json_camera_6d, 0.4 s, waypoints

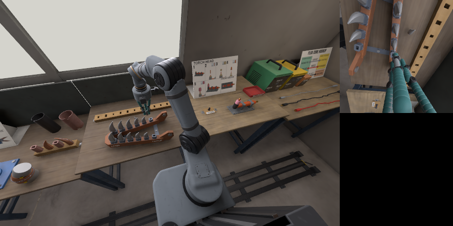R -159 -7 776, 0 66 76, -95 -23 19, 19. Base. Camera 729, 0 -65 -76
{"arm": {"position": [-0.159, -0.007, 0.776], "rotation": [-0.300, 0.720, -0.626, -0.954, -0.230, 0.193], "gripper": 0.019}, "base": [0.000, 0.000, 0.000]}

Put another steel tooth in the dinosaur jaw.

{"arm": {"position": [-0.141, 0.014, 0.795], "rotation": [-0.153, 0.745, -0.649, -0.988, -0.112, 0.104], "gripper": 0.000}, "base": [0.000, 0.000, 0.000]}
